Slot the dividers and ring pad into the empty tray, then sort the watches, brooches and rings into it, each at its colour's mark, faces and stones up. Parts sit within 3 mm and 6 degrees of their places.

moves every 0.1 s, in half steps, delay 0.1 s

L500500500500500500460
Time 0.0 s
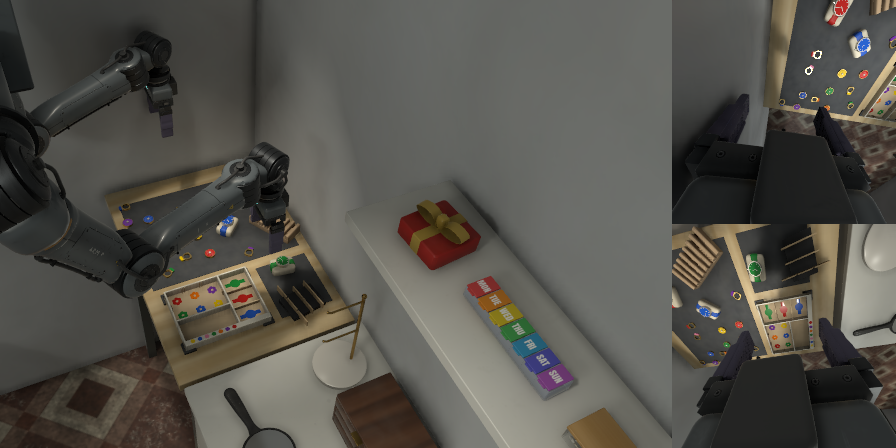C546 R486787510500600500546500411094e431730437 L412781594500600500546500411094e356740525

R500484500502500499500 L505500494500492497460
R500462500502500496500 L513498480504482492460
R507438492505500486500 L525498461504468489500
R512416486512500473500 L537498442505454486460
R519414463521500459500 L546498425503446488460
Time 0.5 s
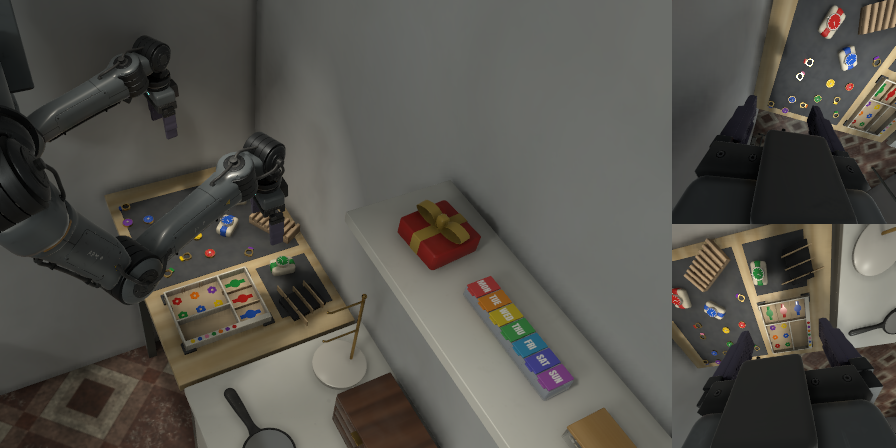C546 R487776509508600503546499411094e431731435 L416781588506600503562499422067e354740521

R527422432529500446500 L553498410497440490462
R527432407529500446500 L556500405494436495500
R525438394525500456500 L555504406491436502500
R523442388516498471500 L546504418491440504500
R520440384509498486500 L535504433490446507500
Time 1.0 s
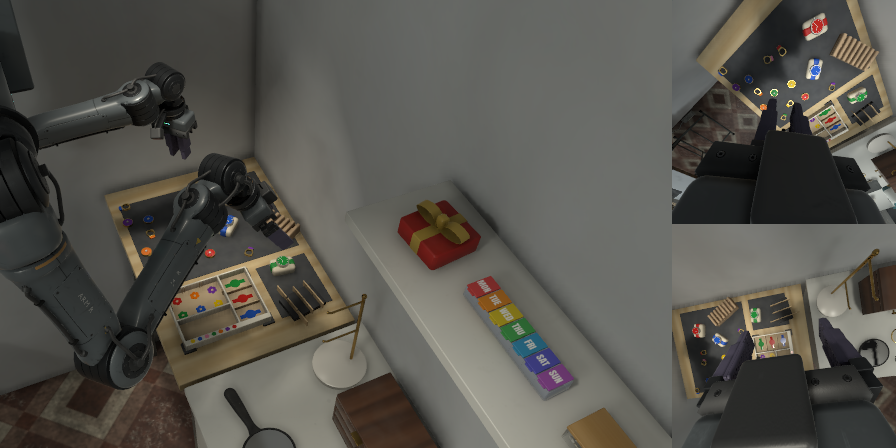C546 R493756487548584525546500411094e434736396 L431781564508600504595494468022e348740521

R519438386504500495500 L522504453492456509500
R517438390 L512500473494466509500
R519436396 L508500487495478506500
R517442407 L505500496497490502500
R513452428
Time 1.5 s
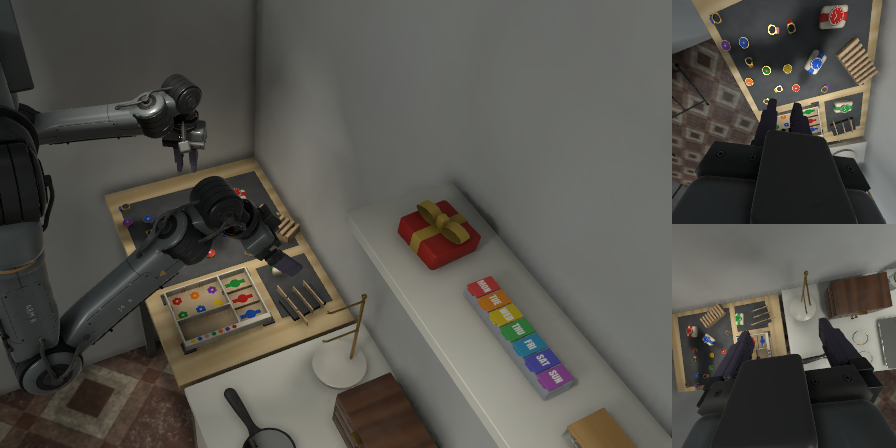C546 R498739457552581528547501412094e406740396 L435782554500600500600500501022e352739528

R509462446
R506474465
hold
hold
hold
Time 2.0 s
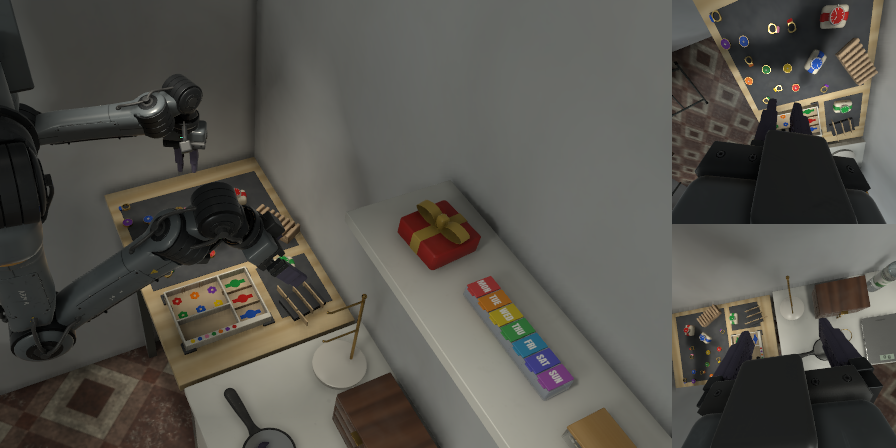C546 R499731447552581528547500412094e401740410 L435782554500600500600500501022e353739528

hold
B500499500
B500492500
R502500499 B500480500
B499466500
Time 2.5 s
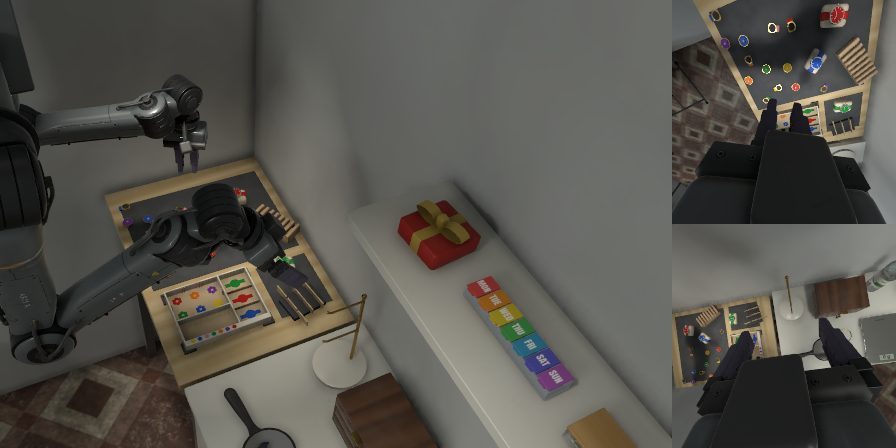C546 R500732445552581527547500412094e402740408 L436782553500600500600500501022e353739527

B499454501
B499445501
B499441501
B499442501
B499446501
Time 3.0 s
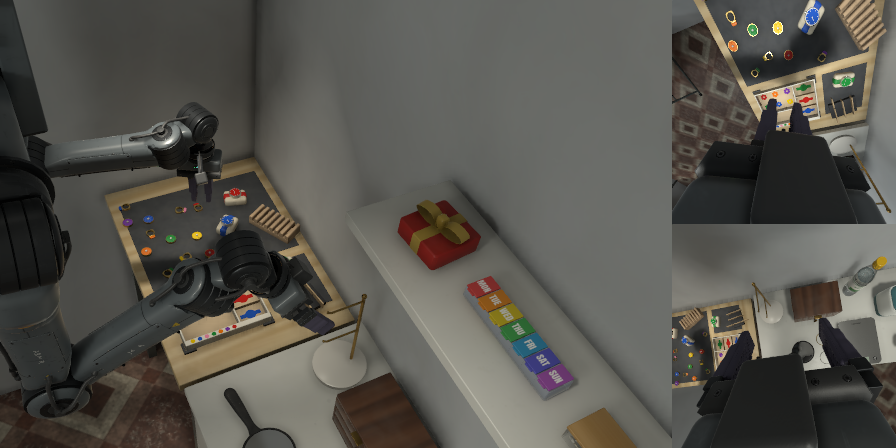C546 R513732420552581527547500412094e413740386 L449782528500600500600500501022e365739504

B499454500
L498500501 B499464500
B499478500
hold
hold
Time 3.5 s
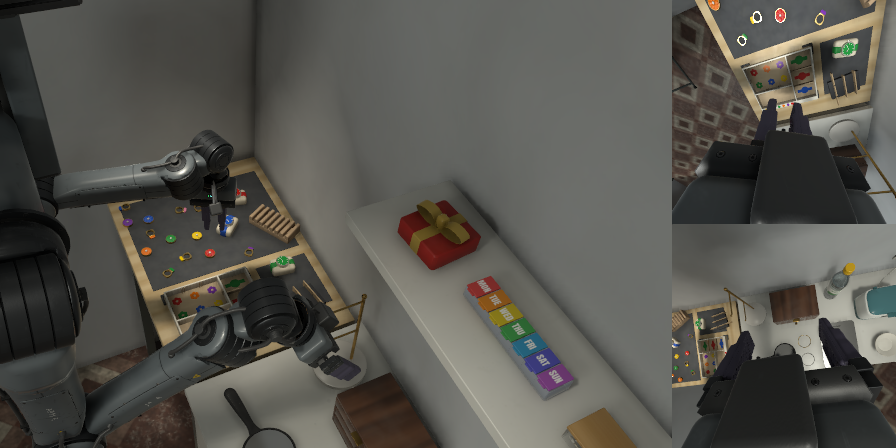C546 R522731402552581527547500412094e424740365 L457782509500600500600500502022e375739483

hold
hold
hold
hold
hold
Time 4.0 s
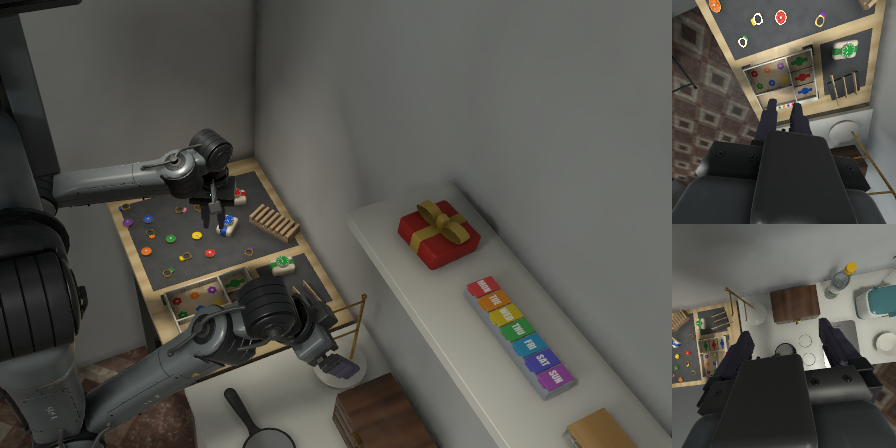C546 R522732403552581528547500412094e423740366 L457782510500600500600500502022e374739484

R500504500 L500504500
R500512500e500512500 L500512500e500512500
R500524500e501526502 L500524500e500526500
R500536500e501538502 L500534500e498538501
R500544500e497542500 L500544500e500542500
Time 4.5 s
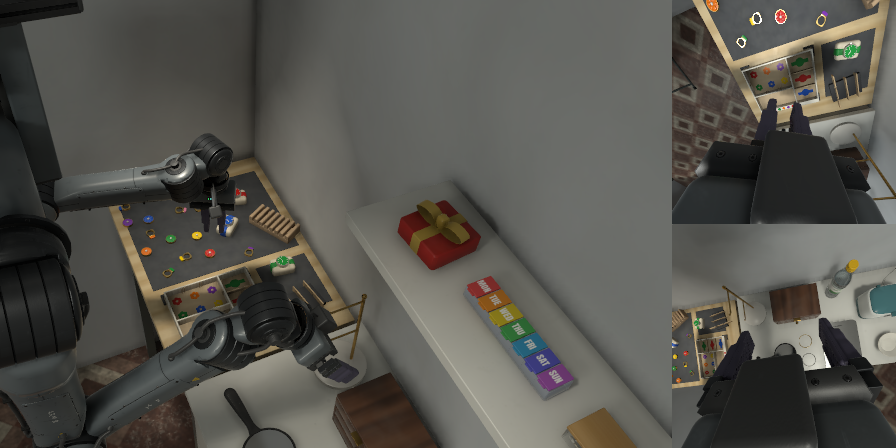C546 R522736403552581528547500412094e423743366 L457786510500600500600500502022e374742483

R500554500e493542498 L500554500e501544494
R500548500e494542499 L500548500e499542496
R500540500e500540500 L500540500e500540500
R500538500e500540500 L501540502e498540501
R500540500e500540500 L500542500e500540500
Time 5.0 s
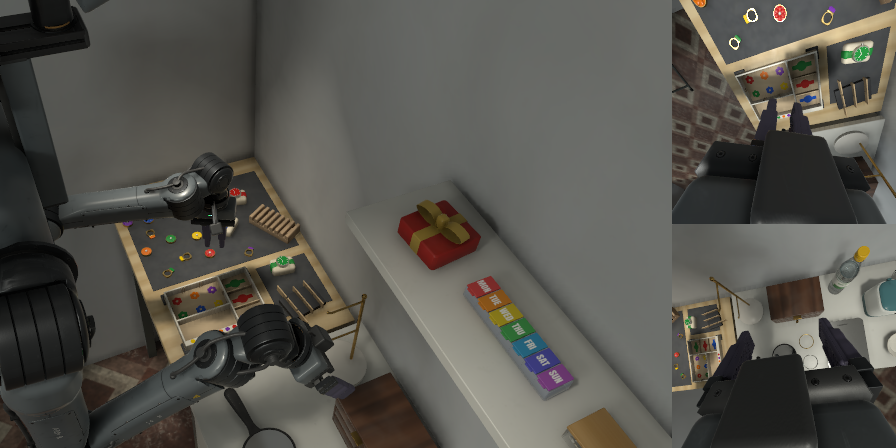C546 R522748403552581528547500412094e422754365 L457799510500600500600500502022e375754482

R500538500e502540499 L500538500e498540501
R500538500e502540499 L500538500e498540501
R500540500e500540500 L500540500e500540500
R500540500e498540501 L500540500e500540500
R500540500e501540502 L500538500e500540500
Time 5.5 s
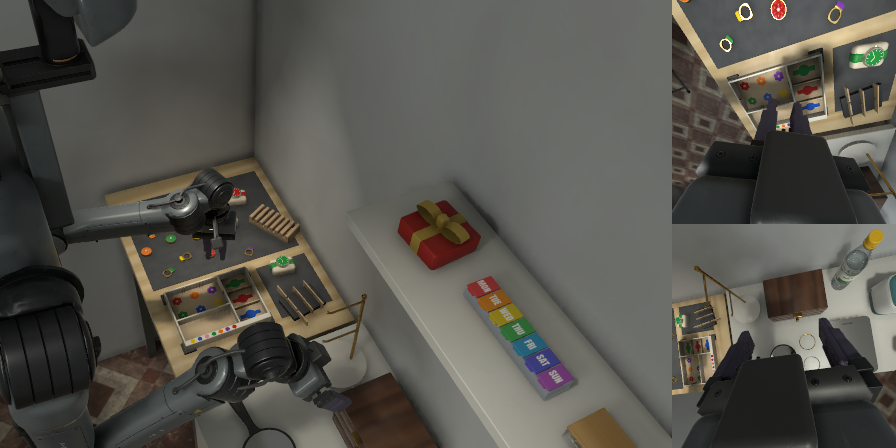C546 R522761403552581528547500412094e422768365 L457811510500600500600500502022e375767482

R500540500e500540500 L500540500e500540500
R500540500e500540500 L500540500e500540500
R500538500e502540499 L500540500e498540501
R500538500e503540500 L500538500e498540501
R500534500e504540502 L500534500e498540504
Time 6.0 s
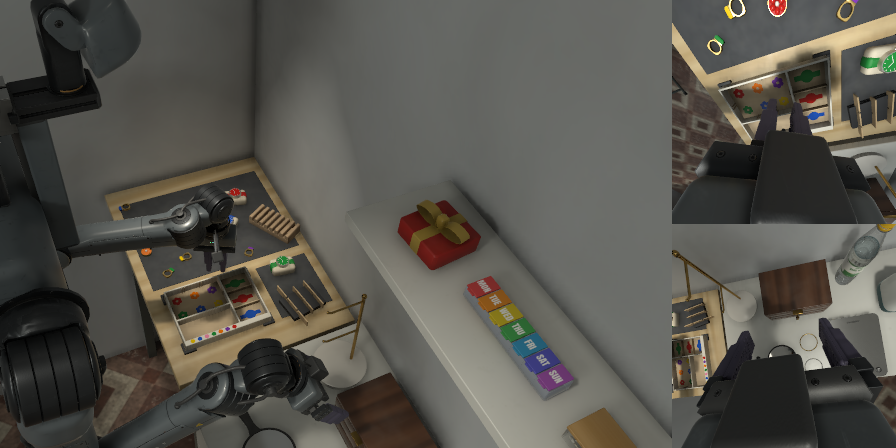C546 R522772403552581528547500412094e422779365 L457822510500600500600500502022e375778483

R500524500e510538503 L498524501e499536508
R500512500e508522501 Le499520506
hold
L502502499
hold
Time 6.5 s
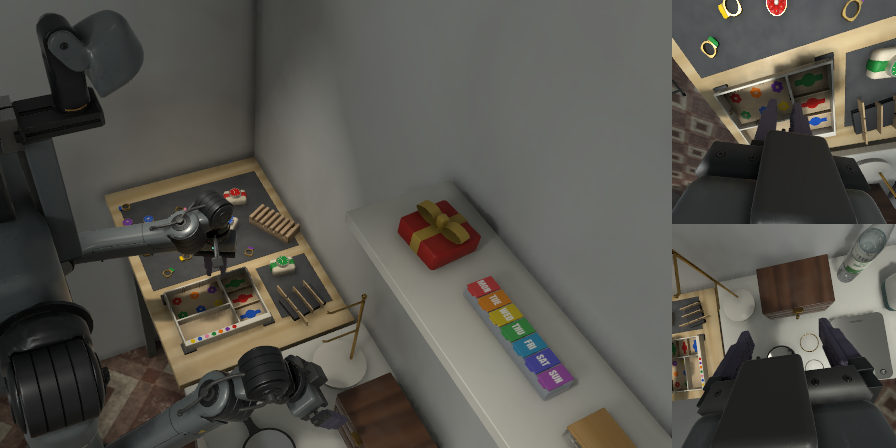C546 R522775403552581528547500412094e424784366 L457825511500600500600500502022e374783484

hold
L507502500500512497500
L513502498504526495500
L522504496505538494500
L531504494505548494500
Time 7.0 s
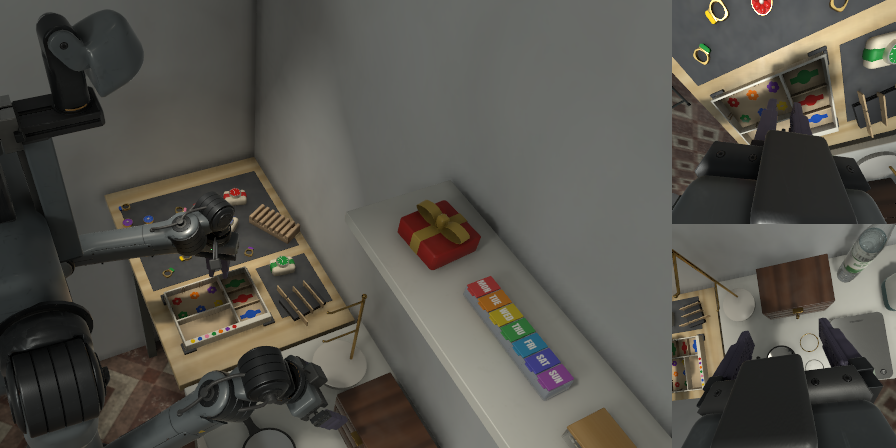C546 R522775403552581528547500412094e423784366 L459825510502600501599498488022e375783482

L542506493508560494500
L548506491508568494500
L553508490508570497500
L554508489509570498500
L557508489509570498500
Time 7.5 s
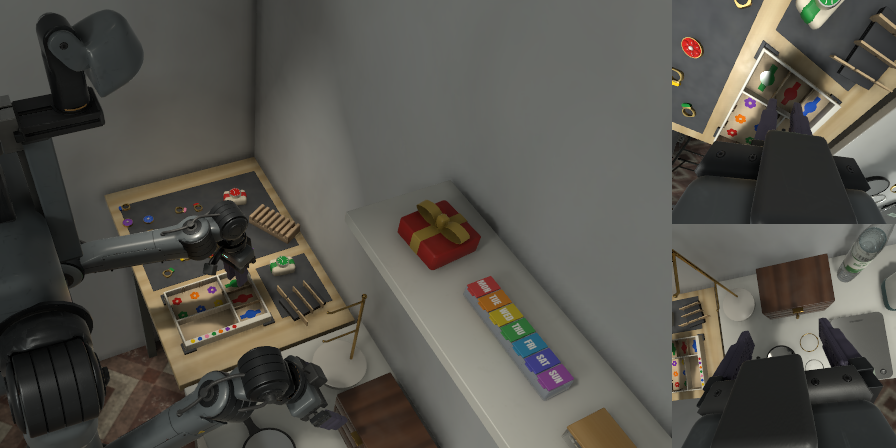C546 R522775403552581527547500412094e423784365 L471827508508600505575497434022e381783478

L556508488508570501500
L556506488507572502500
L554506489507572502500
L554506489506570505500
L552506489505570506500
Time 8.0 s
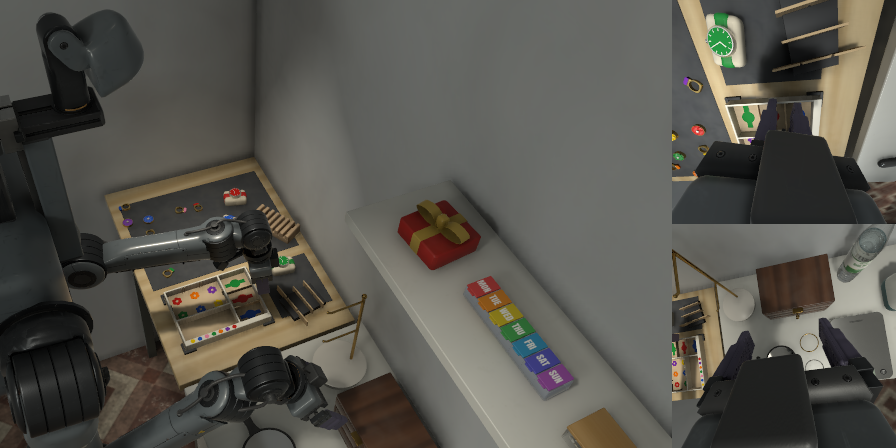C546 R522775403552581527547500412094e423784365 L487829504510599505516504401022e393781477

L552504489503570508500
L549504488503570508500
L543504490502570509500
L536504491499568508500
L528504491498560507500
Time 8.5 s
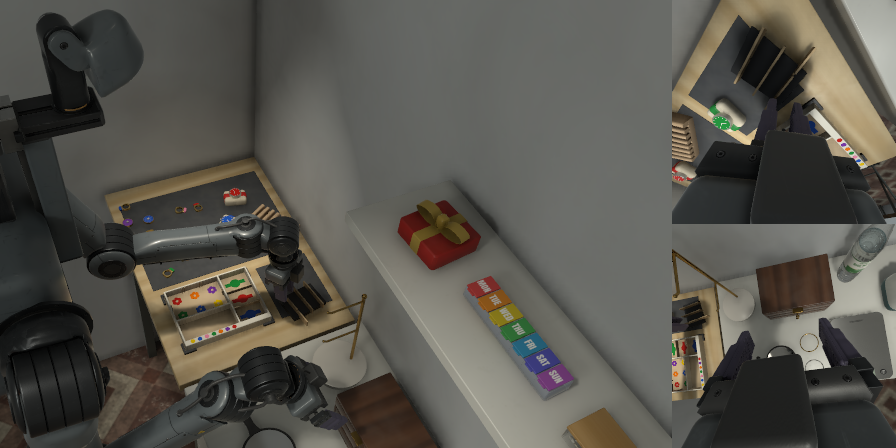C546 R522775403552581527547500412094e423784365 L500831501504600503450505413022e408775480

L521504494498550507500
L510506497499538506500
L506506498498528504500
L502504499498514501500
hold
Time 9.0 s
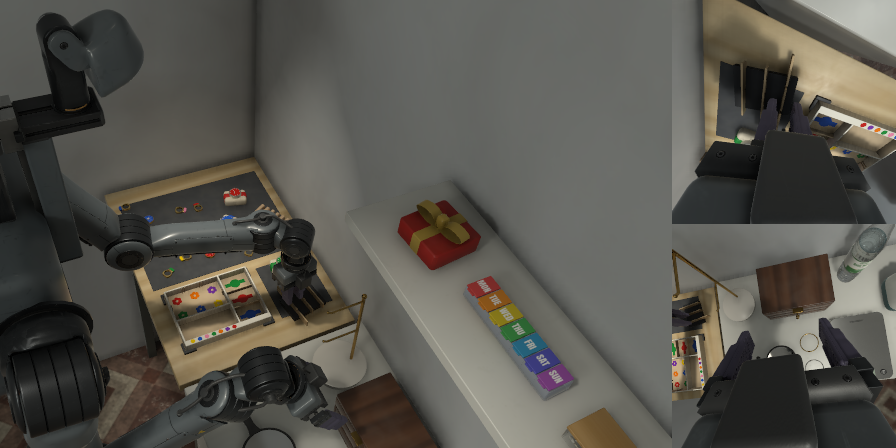C546 R522775403552581528547500412094e423784366 L504832500500600500421500439022e417770483

L500500500500500500500
hold
L501502502
L501512502
L500524500
L500532500
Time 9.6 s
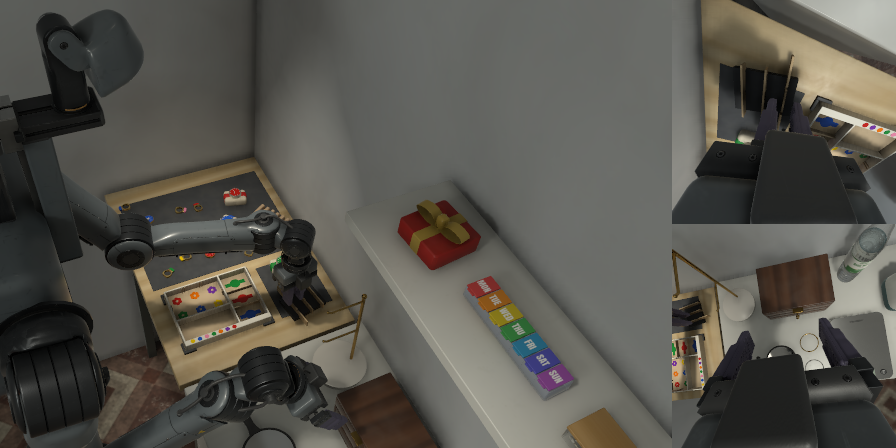C546 R522775403552581528547500412094e423784366 L504833500500600500421500439022e417769483

L500532500
L498522501
L498514501500500500478
hold
L500502500
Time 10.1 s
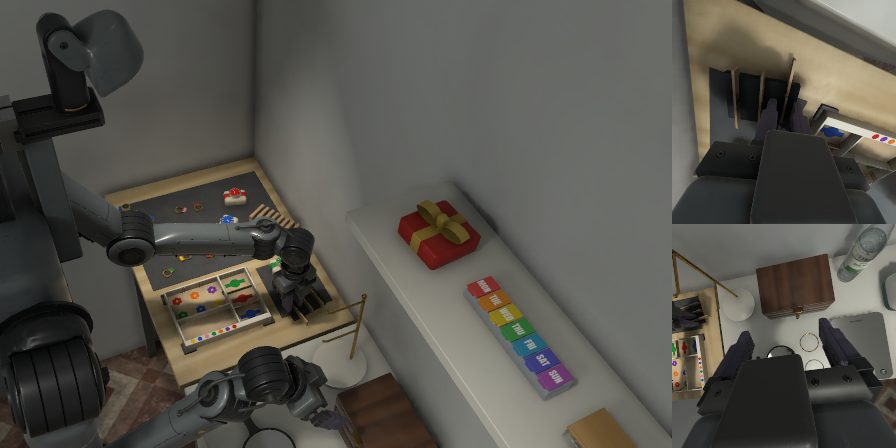C546 R522775403552581528547500412094e423784366 L504840500500600500421500439022e418769485

hold
hold
hold
L500498500
L500490500
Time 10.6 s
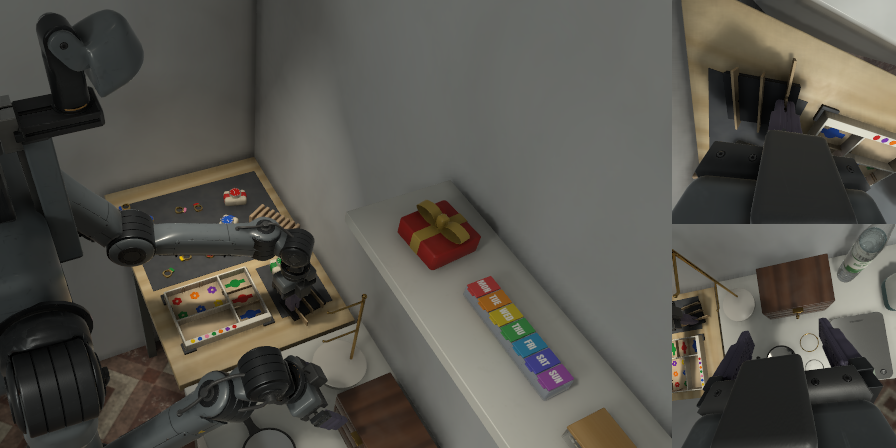C546 R522775403552581528547500412094e423784366 L504840500500600500421500439002e418769485

L500478500
L494466499500496497500
L487460500502488496500
L463462501504470492500
L437466500504452489500
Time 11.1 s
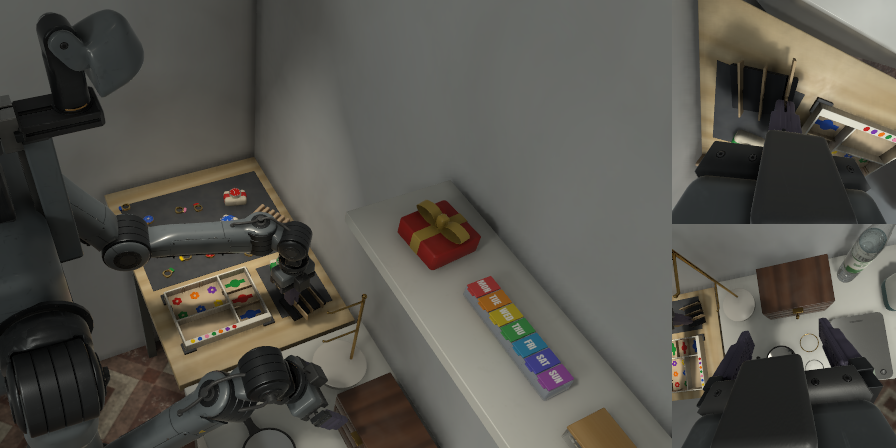C546 R522775403552581528547500412094e423784366 L503833500502600501423502436002e414771483

L406478501503438488500
L386486501499430488500
L376492501496426491500
L373498501492424496500
L376504498491426502500
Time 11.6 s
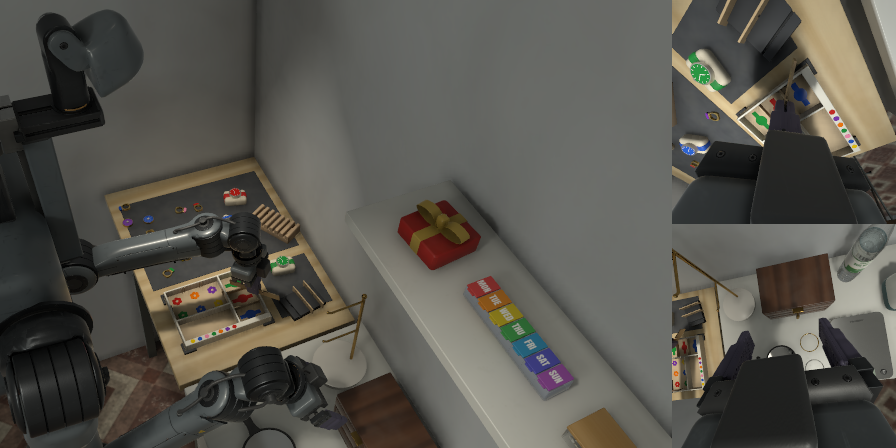C546 R522775403552581528547500412094e423784366 L477827501511599505472508404002e385783474

L384510500490428507500
L406514498490434510500
L432518499492444509500
L457520500494460509500
L476522501496472508500
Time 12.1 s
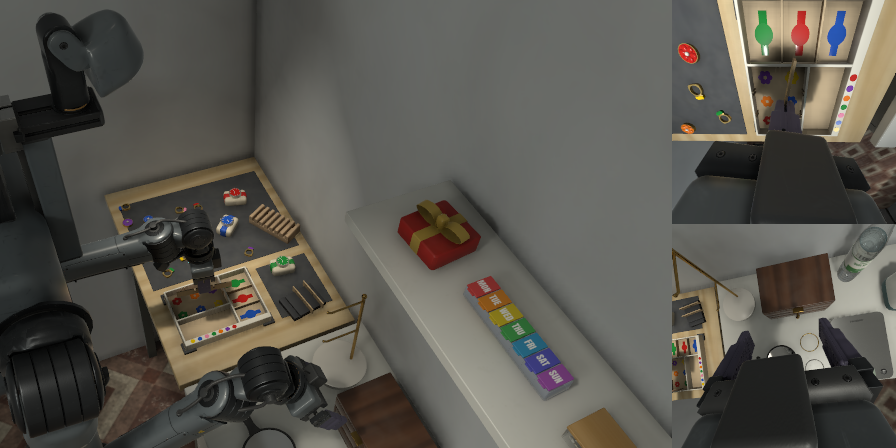C546 R522775403552581528547500412094e423784366 L449829500504600502534500406002e364784466

L490514500498486504500
L497506500500496500500
hold
hold
hold
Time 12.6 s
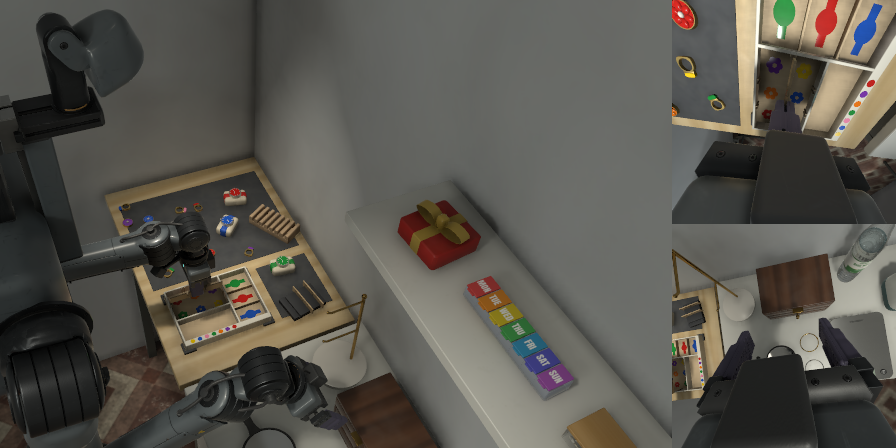C546 R522775403552581528547500412094e423784366 L446833500500600500546500411002e362783466

L500504500498500504500
L499508498496500508500
L500510500496500508500
L500512500
L500512500
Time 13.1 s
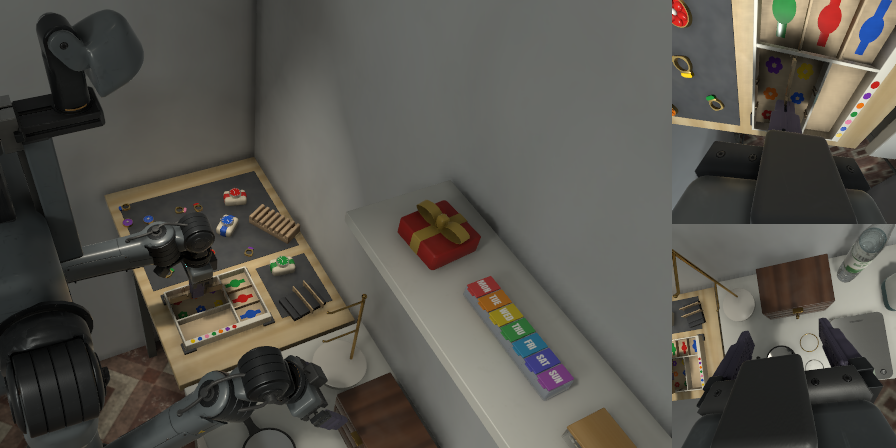C546 R522775403552581528547500412094e423784366 L446835500495600498546500411002e365784467

L500508500
L504504502
L505502504
L504502502500500497500
L503504500502500496500
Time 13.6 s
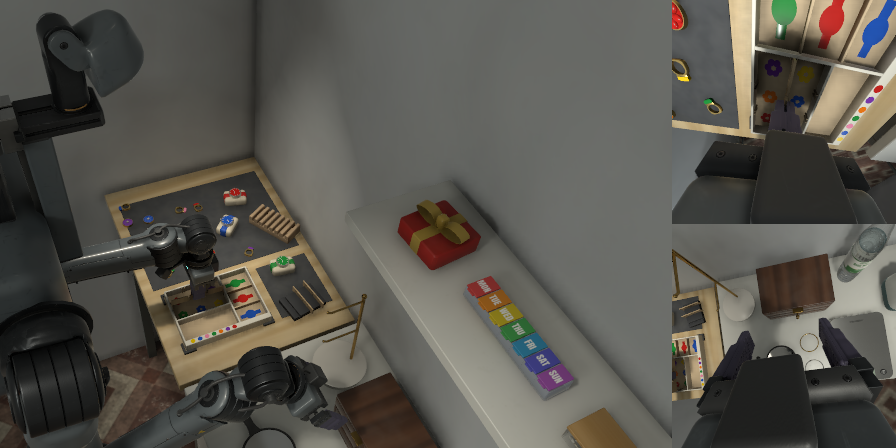C546 R522775403552581528547500412094e423784366 L446836501495600498546500411002e365784467

L501508502504500495500
L500510500504500495500
L500510500502500496500
L499510498500500497500
L499510498
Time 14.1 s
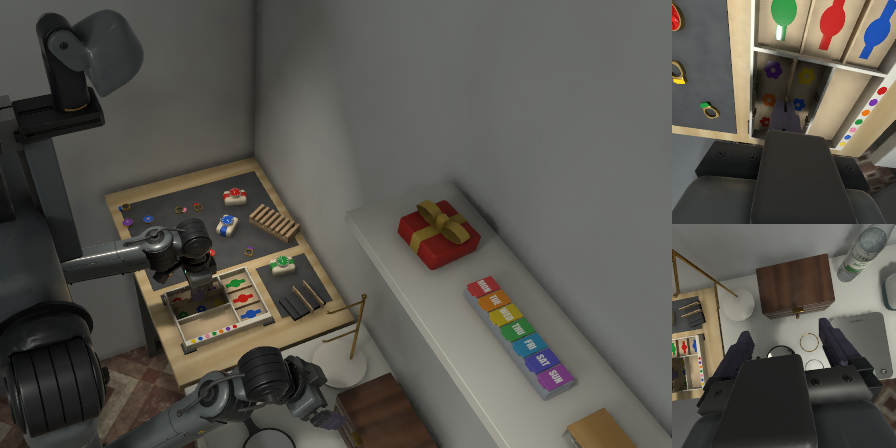C546 R522775403552581528547500412094e423784366 L446839501500600500546500411002e362783466

L497512500
L498512501
L500508500
L500504500
hold
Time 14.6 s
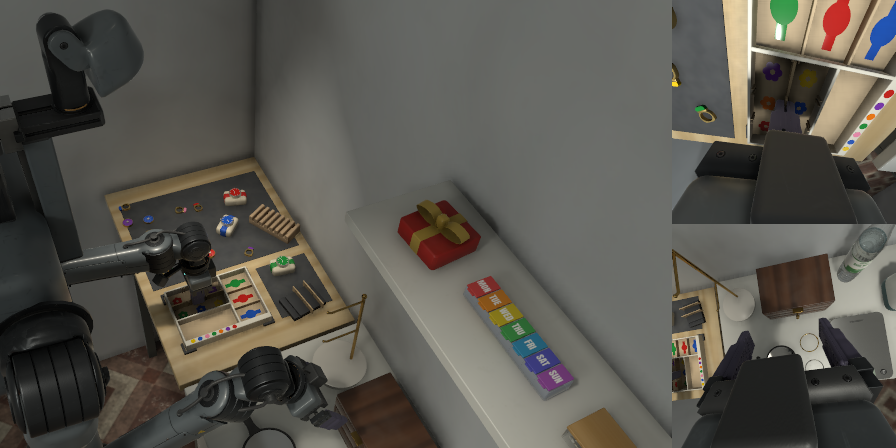C546 R522775403552581528547500412094e423784366 L446841501500600500546500411002e362783466

hold
L500502500500500500514
hold
hold
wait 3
L500494500
